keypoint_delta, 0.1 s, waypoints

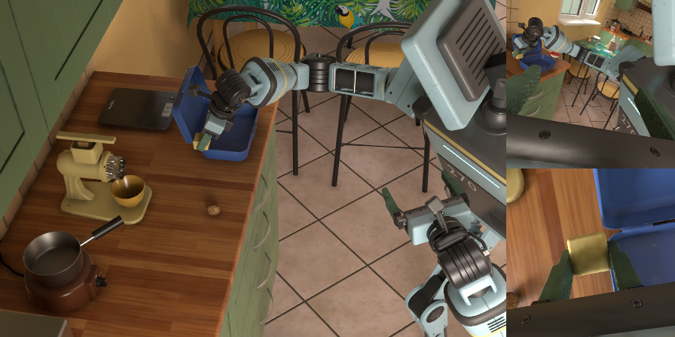R -196 1391 1529, -44 89 6, 16 1 99, 39. L 266 1076 1032, -24 7 97, 96 -11 24, 110. Camera 1484, -3 70 71, 100 4 0

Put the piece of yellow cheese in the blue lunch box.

R521498539503501501499501493 L500500500
